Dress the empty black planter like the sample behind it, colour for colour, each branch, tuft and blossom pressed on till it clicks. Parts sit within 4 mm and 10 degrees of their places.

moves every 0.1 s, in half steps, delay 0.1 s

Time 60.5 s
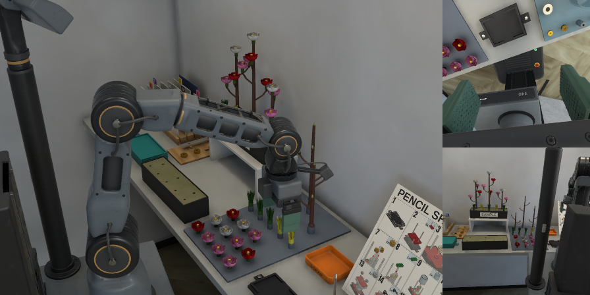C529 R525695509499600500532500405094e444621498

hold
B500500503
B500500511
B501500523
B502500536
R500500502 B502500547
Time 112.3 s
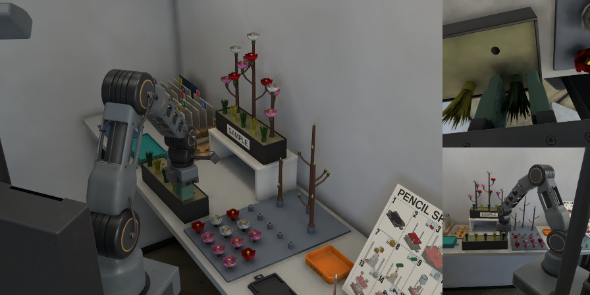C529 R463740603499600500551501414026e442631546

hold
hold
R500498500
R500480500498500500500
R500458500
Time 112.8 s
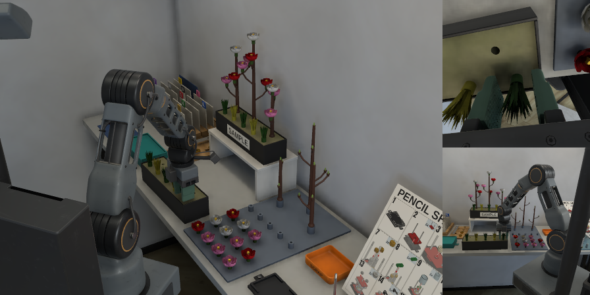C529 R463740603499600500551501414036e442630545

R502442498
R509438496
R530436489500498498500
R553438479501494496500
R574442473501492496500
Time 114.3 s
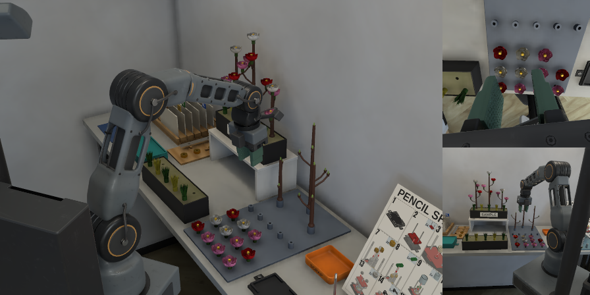C529 R517702587508599508569501427036e453627530

R603470472503488494500
R603474470503490496500
R599480470503492496500
R588490474503496496500
R575502477
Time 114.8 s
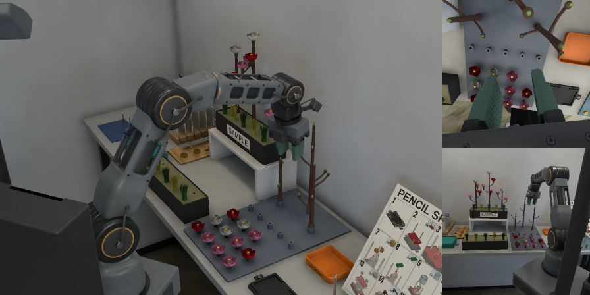C529 R543695580510599512575500434036e467634531

R554512486500498498500
R534518494
R514512499
R504506499
hold
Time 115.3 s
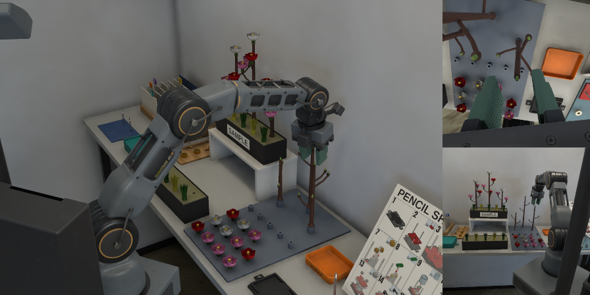C529 R554698577511599513576500435036e473639532

hold
R502518502
R501536504
R503550507
R503550505
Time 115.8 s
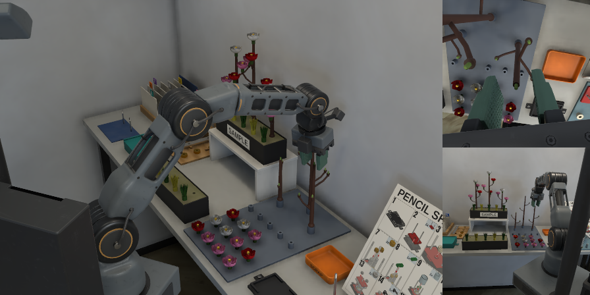C529 R554703578511599513576500435036e474640532

R502544502
R502530502
R500514502
hold
hold
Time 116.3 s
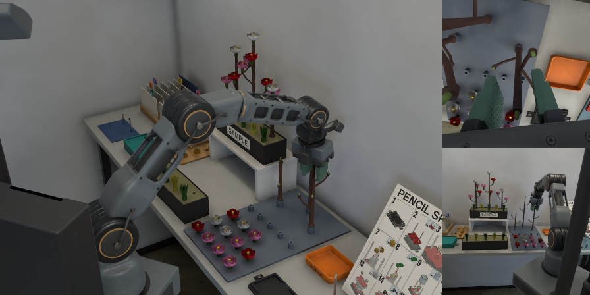C529 R554711578511599513576500435036e476642534

hold
R500500500500500500464
hold
hold
hold
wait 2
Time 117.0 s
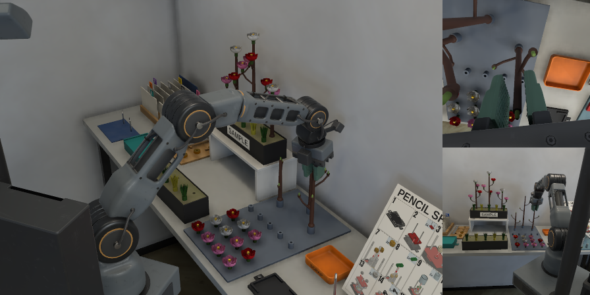C529 R554711578511599513576500435012e476641534

hold
hold
R500492500
R500476500
R498462500
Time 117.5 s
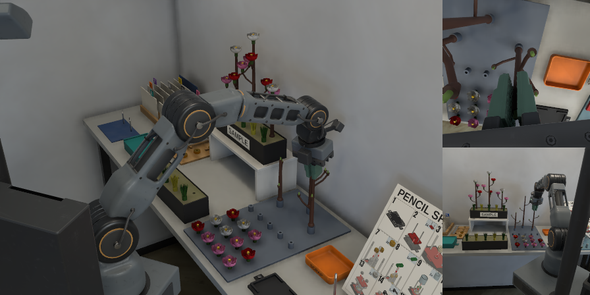C529 R554709578511599513576500435007e475641533

R494458501
R479464506
R454470516
R429476530
R411480542
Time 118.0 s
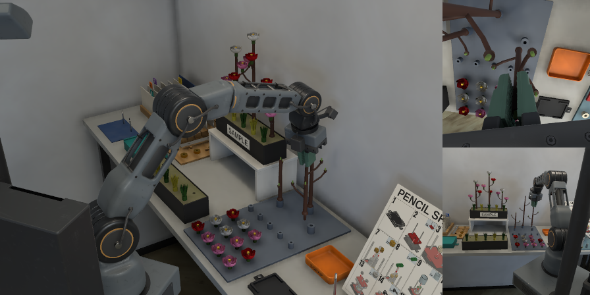C529 R546700582511599513576500435007e468636532

R403486551
R402488555
R403490559500498502500
R407490564
R408490566
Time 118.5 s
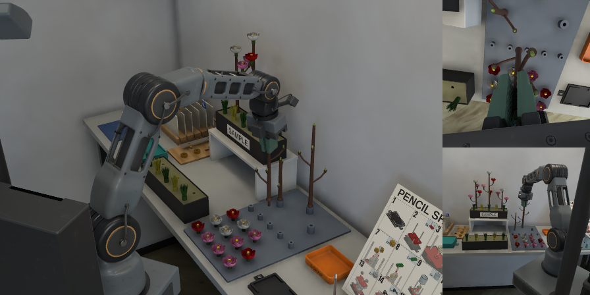C529 R523697594511599512576500435007e456630533

R408488568
R409488571502498500500
R411488571
R411488571
R413488573
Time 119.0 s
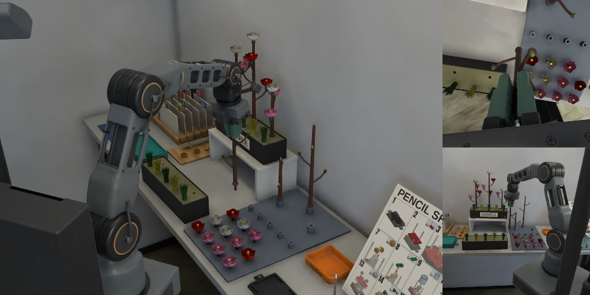C529 R497694614511599513577500436007e446628538

R413490575500498502500
R413490573
R413490573500498500500
R413490573
R413494573
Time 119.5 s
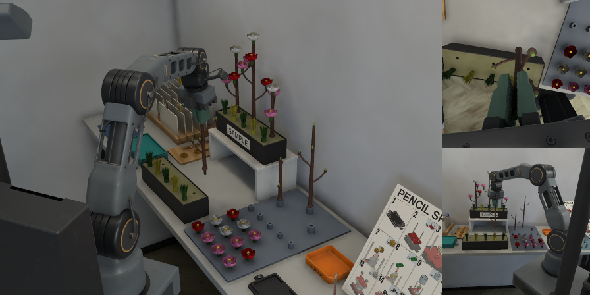C529 R474691633511599512577499437007e441632547

R411496573
R411498571
R414500569502498500500
R421506563
R431512552
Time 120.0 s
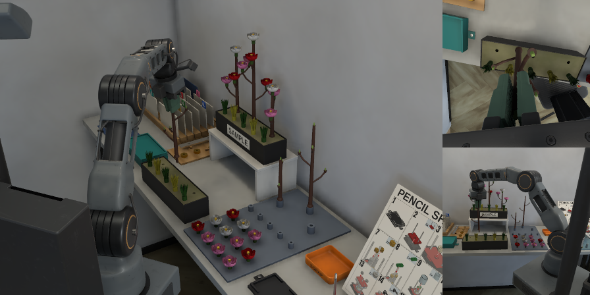C529 R454691650511599513578499437007e436638558

R448518539
R465520526
R481516515
hold
hold
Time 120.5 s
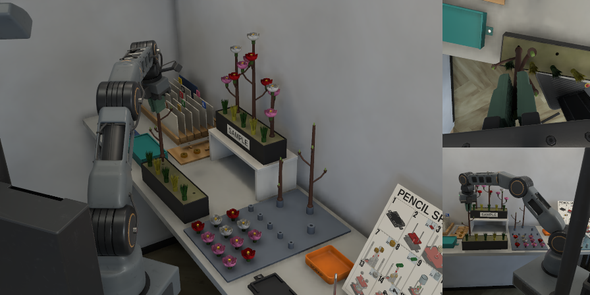C529 R443695658511599513578500437007e432645566

hold
hold
R500506500
R500514500
R500518500
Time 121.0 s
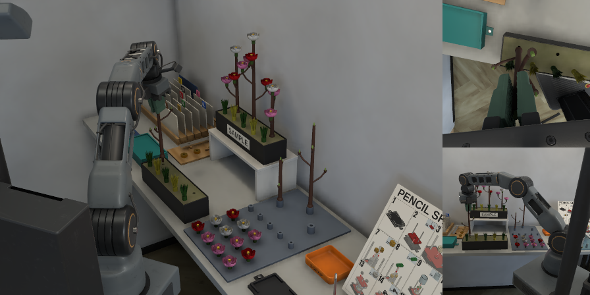C529 R443696658511599513578500437007e432645566

R500518498
R500518498
R500518500
R500518500
R500518500
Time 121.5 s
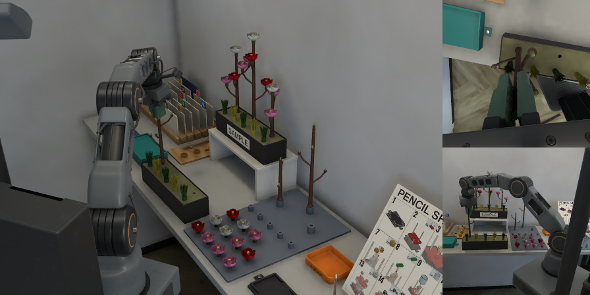C529 R443701658511599513578500437007e432645566

R502518500
R502520500
R500526500
R500536502
R500538502
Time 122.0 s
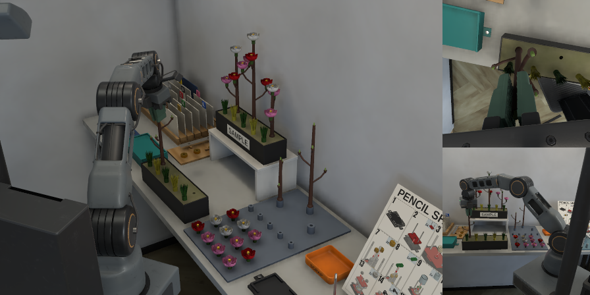C529 R443703657511598514578500437007e432645566

R502532502
R502516502
R502500502
R500496500
hold
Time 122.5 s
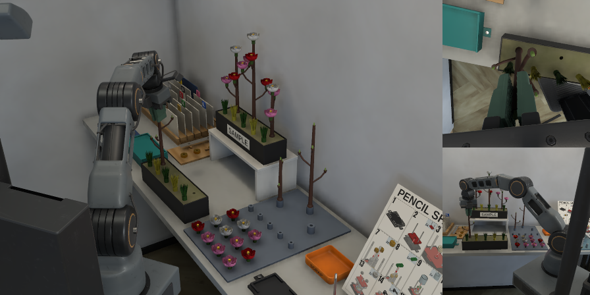C529 R443703658511599513578500437007e432646566

hold
R500496500500500500540
R500496500500500500540
R500496500500500500540
R500496498500500500540
R500500498498500500532
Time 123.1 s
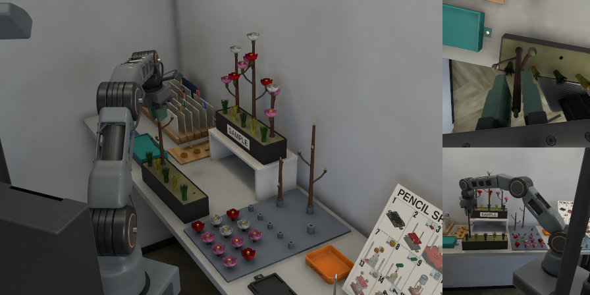C529 R443702657511599513578500437025e432645566

hold
hold
hold
R500496500
R496476497
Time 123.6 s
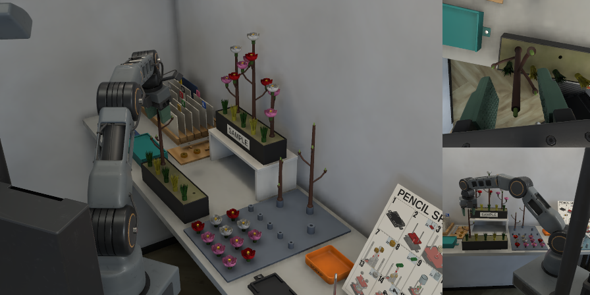C529 R443702657511599513578499437048e432646567

R495454493
R494438487502498500500
R496440477500494502500
R503452460498490502500
R515470442498488502500
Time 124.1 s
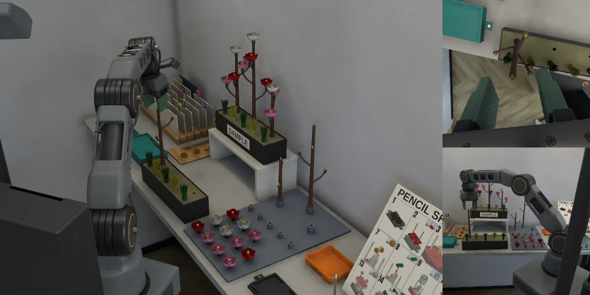C529 R442690654510599513580500440048e431642563

R529494420498482502500
R540514406498476502500
R549530401496472501500
R553538404496470501500
R554546406493468503500
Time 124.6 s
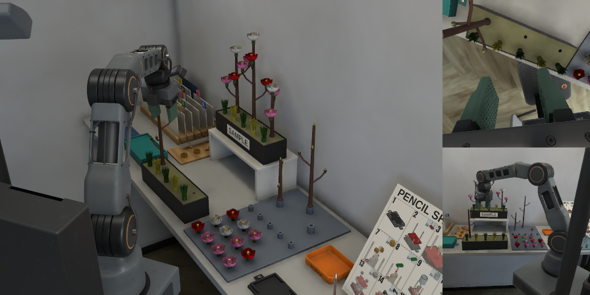C529 R452691632506599513590500457048e434629545

R554548408493466503500
R555550411494464501500
R557552411494462501500
R559554413494462501500
R559556413494462501500
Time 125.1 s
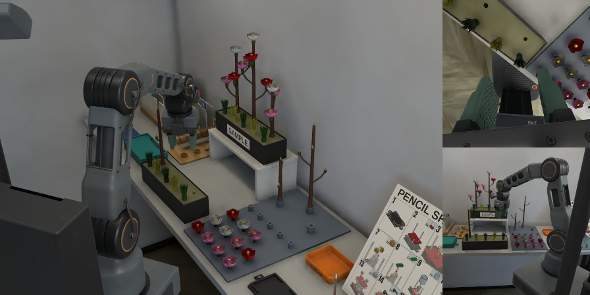C529 R468706606500600509600501490048e437623530

R559556415494462499500
R559558415492462499500
R560558418492464499500
R560560420494466499500
R560562420494466497500
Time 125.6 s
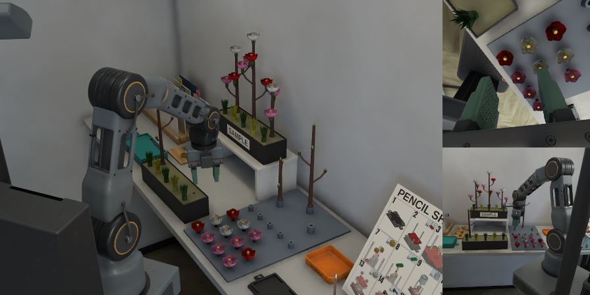C529 R483721584498600504597501523048e441623526

R559566422494468497500
R559568426496472497500
R556570429496476497500
R548566442496480497500
R537560454496486497500
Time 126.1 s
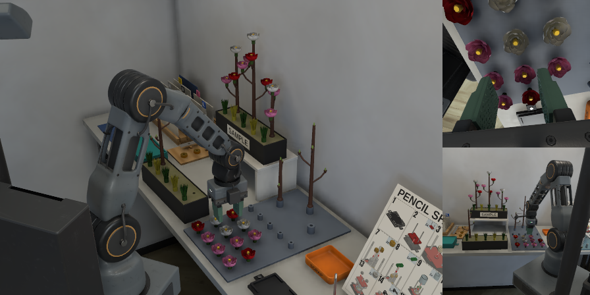C529 R497738566499600500589501545048e452627528

R524548472498492498500
R513534484
R505518495
hold
hold
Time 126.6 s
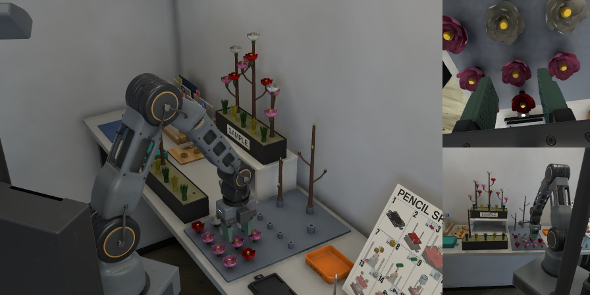C529 R500746561500600500587500548048e458629530

hold
R498512502
R498526502
R498536502
R500536500
R500528500
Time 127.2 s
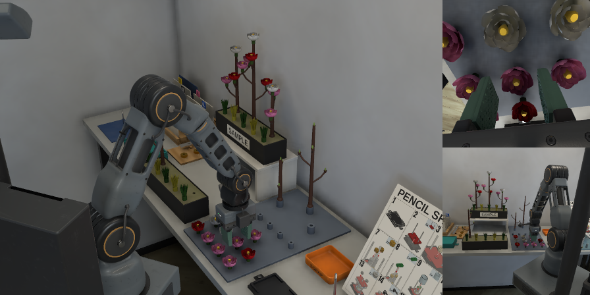C529 R500751562500600500588500548048e461632533

R500520500
hold
hold
R500500500
hold
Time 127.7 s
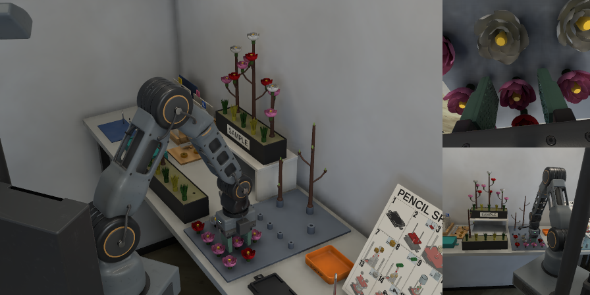C529 R500755562500600500588500548048e463633534

R500500500500500502478
hold
R500500500500500500500
hold
hold
hold
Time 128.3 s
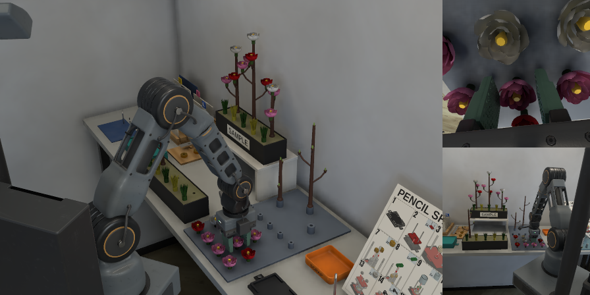C529 R500755562500600500588501548037e463633534

hold
hold
R500496500
R500480502
R497458506
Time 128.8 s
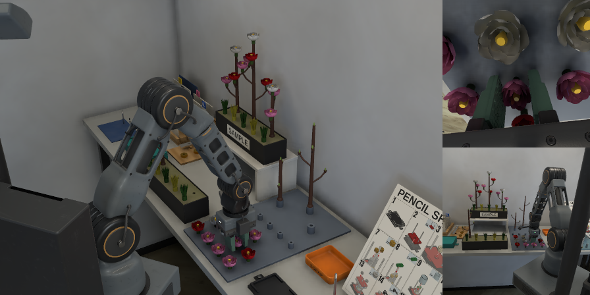C529 R500755562499600500588501548029e463633534

R489434516
R480418531
R471410545
R463410554
R458412559
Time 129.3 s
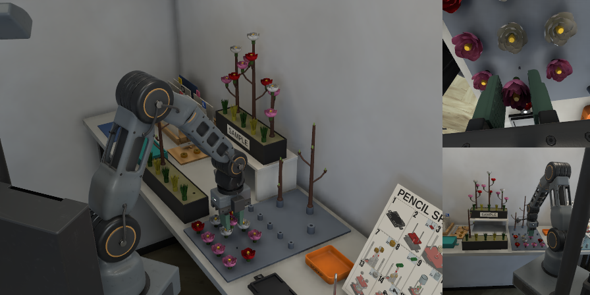C529 R495735569500600500588500548029e448625528

R454416563
R451420566
R451422568500498500500
R448424570
R446426569
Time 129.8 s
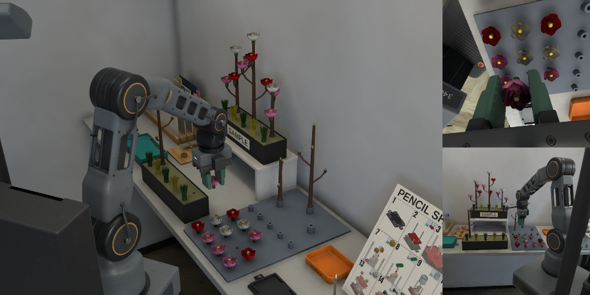C529 R484716584500600499587500549029e440623525

R444430571
R442434573
R441438574
R439440576
R437442578502498502500
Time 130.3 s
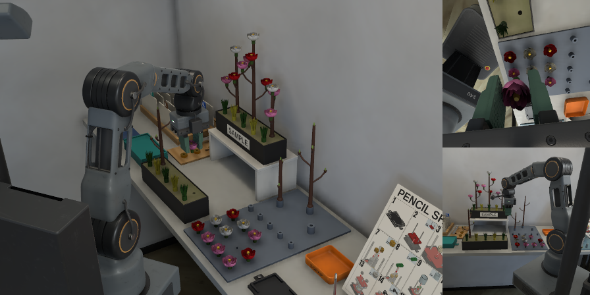C529 R468696604500600499587500549029e436623530

R434448579
R432454579
R432458581500498500500
R429464584
R429474586
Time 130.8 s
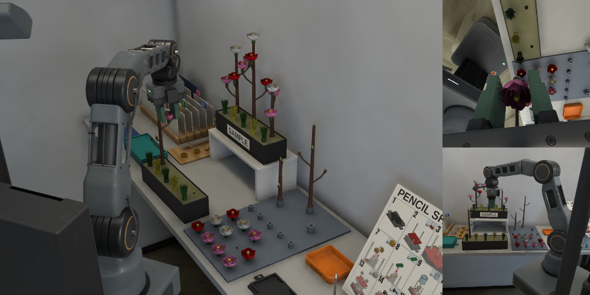C529 R450683625500600499586500551029e434629544

R429486588
R431500589
R434518589
R443538587
R457560579
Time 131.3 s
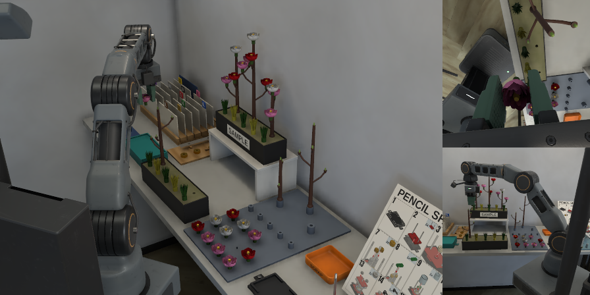C529 R434682646500600499586501551029e430641562

R475578571502498500500
R496592556
R513598541
R524590525
R528574513
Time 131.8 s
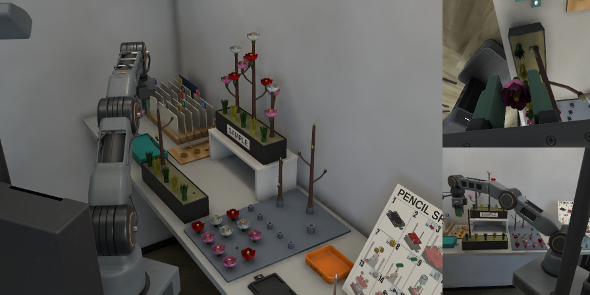C529 R429705663500600499586501552029e429663579

R526552505
R520536502
R512516500
hold
hold
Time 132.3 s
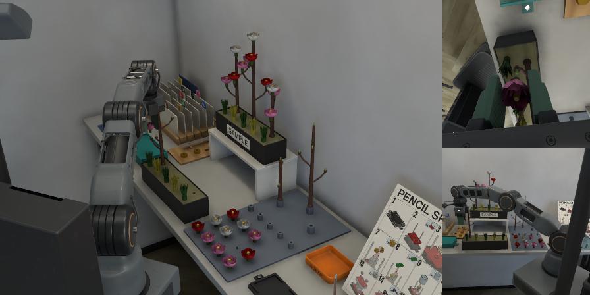C529 R434715664500600499586500551029e431664579

hold
R498508500
R498518500
R498520500
R500516500
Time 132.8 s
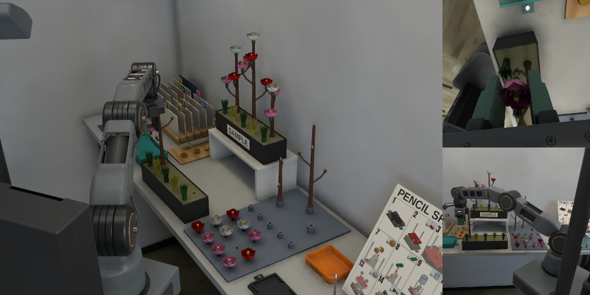C529 R434717664500600499586500551030e431664579

R500514500
R500520498
R500522498
R500526498
R500524498
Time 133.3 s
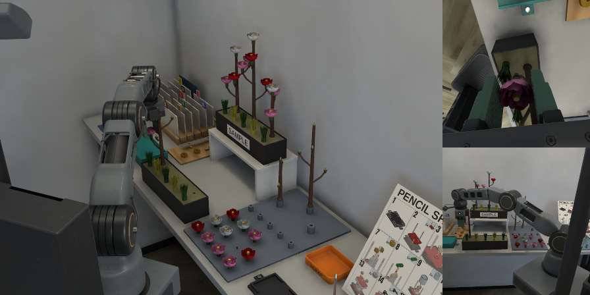C529 R434720664500600500586500551035e431664579

R500516498
R500506498
R500496498
R500494498
hold
hold
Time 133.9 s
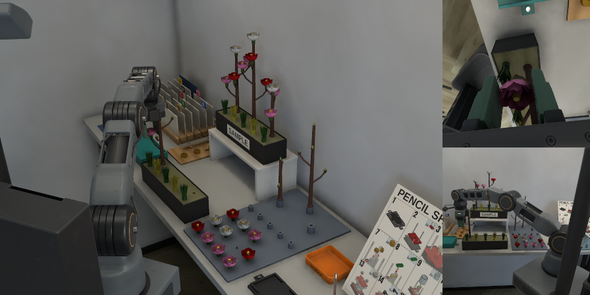C529 R434720664500600500586500551037e431664579

R500498498
hold
hold
hold
R500500500
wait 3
R500500498500500500512
hold
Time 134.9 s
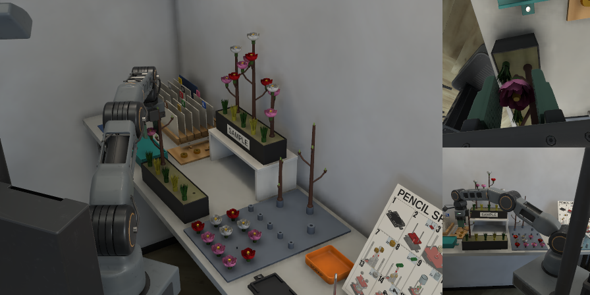C529 R434720664500600500586500551037e431664579

hold
hold
hold
hold
R500494500
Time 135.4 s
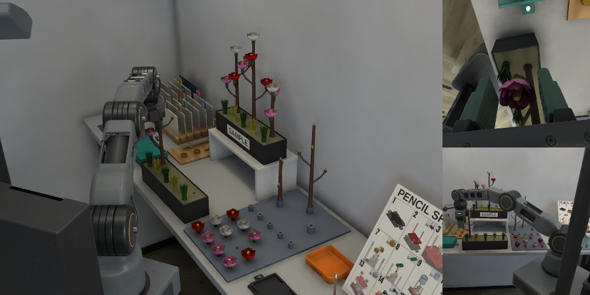C529 R434720664500600499586500551049e431664579

R500472500
R502448500
R511432498
R521424494
R534414480500504500500
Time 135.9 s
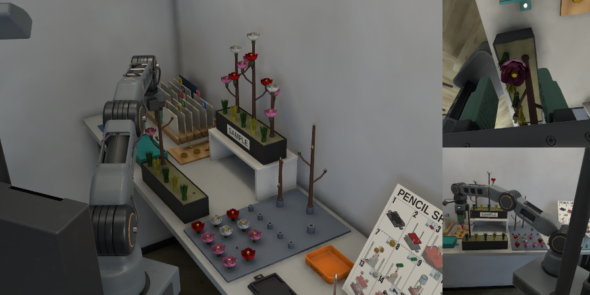C529 R436707663500600500586500551049e432664579

R543410465500506500500
R553416447502510502500
R557430435502514502500
R559448422502518500500
R561464414504520501500
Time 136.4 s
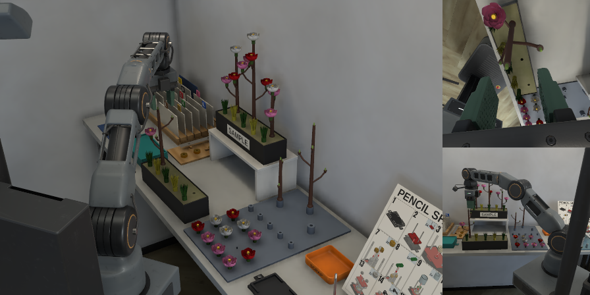C529 R448688652499600501590501544049e436650569

R560482407504522501500
R559498403504522501500
R556514405502522500500
R555524404502524502500
R550532406504526503500
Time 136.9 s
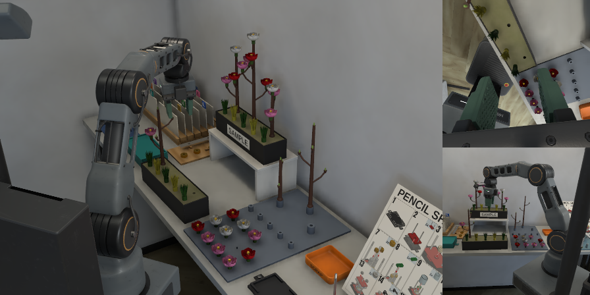C529 R465687625498600505597500523049e439628542

R548540405504526501500
R546544405504526499500
R544550408504526501500
R541552410504526501500
R541554410504524499500
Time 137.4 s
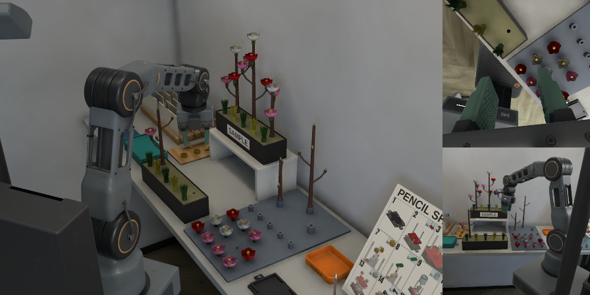C529 R475698603499599510600501502049e438623528

R541556410504524499500
R541558412504524499500
R541560414502524498500
R541562414502522498500
R541564414502520500500
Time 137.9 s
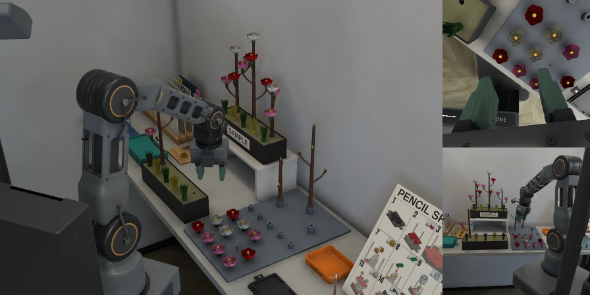C529 R487715578503599514598500478049e436621518

R542564416502518498500
R543566421502516498500
R545568423502514498500
R548570428500510500500
R549570436500506500500
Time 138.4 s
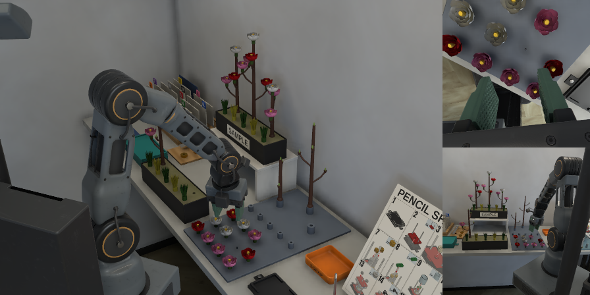C529 R498732557505599516594501465049e444622518

R546566452
R541558467
R532544482
R522530492
R511516496
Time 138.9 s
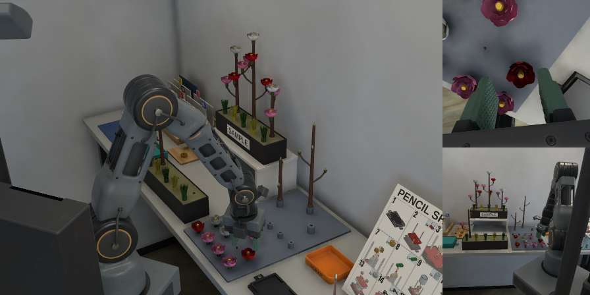C529 R507745549505599516593501464049e458627521

hold
hold
R500500502
R498510502
R498524502
R498532502
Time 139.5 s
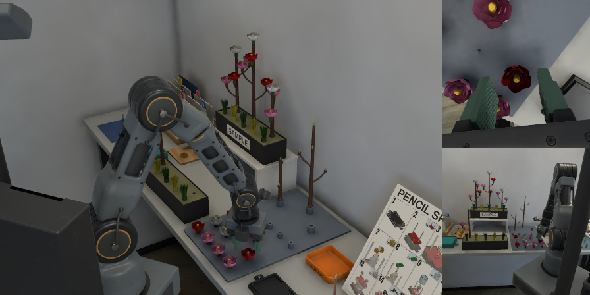C529 R508747549505599516593501464049e460628522

R500534502
R500528500
R500522500
hold
hold
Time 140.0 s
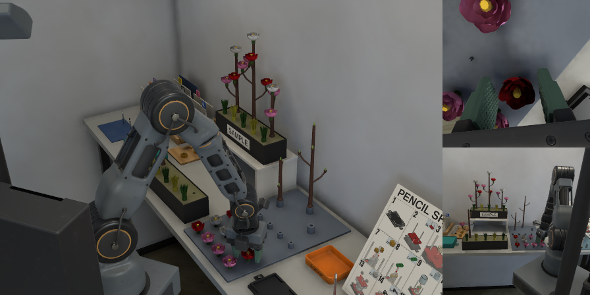C529 R507755549505599516593501464049e466632525

hold
R500500500
R500500500500500500478
hold
hold
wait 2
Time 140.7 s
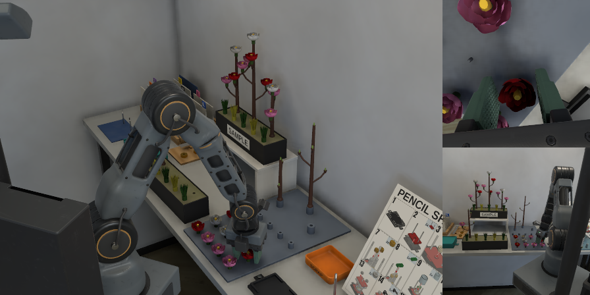C529 R507755549505599516593501464037e466632525

hold
R500498500
R500482502
R497462506
R483446523500500500497
